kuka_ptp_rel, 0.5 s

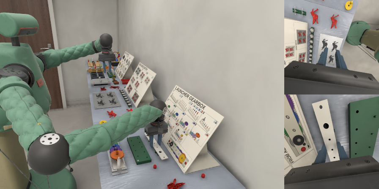R joints 72 66 -76 102 -98 89 -60, 751 -471 20, 0 0 -100, -100 -8 0, 33. L joints 99 38 -77 125 106 -101 1, 568 53 291, 0 0 -100, -100 -3 0, 25. Torso joints 574. Base. Camera 449 -1209 613, 27 89 -37, 96 -28 3

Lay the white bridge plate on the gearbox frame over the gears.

R: PTP_REL {A1 0.46, A2 8.24, A3 2.60, A4 12.04, A5 3.06, A6 2.45, A7 4.99}
R: GRIP(23.3)
SET_base({forward 0.0, left 0.0, turn_left -0.01})
